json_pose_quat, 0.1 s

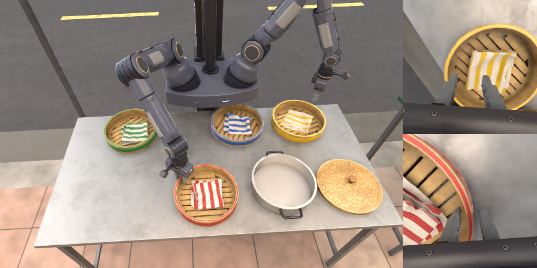R 523 -170 787, 0 0 -100, -58 -81 0, 28. L 171 507 903, 0 0 -100, 85 -52 0, 38. Base. Camera 1144 -93 1796, -65 2 -76, 6 100 -2
{"right": {"position": [0.523, -0.170, 0.787], "rotation": [0.000, 0.952, -0.306, 0.000], "gripper": 0.028}, "left": {"position": [0.171, 0.507, 0.903], "rotation": [0.002, 0.872, 0.489, -0.001], "gripper": 0.038}, "base": [0.000, 0.000, 0.000]}

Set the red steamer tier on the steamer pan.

{"right": {"position": [0.522, -0.170, 0.775], "rotation": [0.000, 0.952, -0.306, 0.001]}}
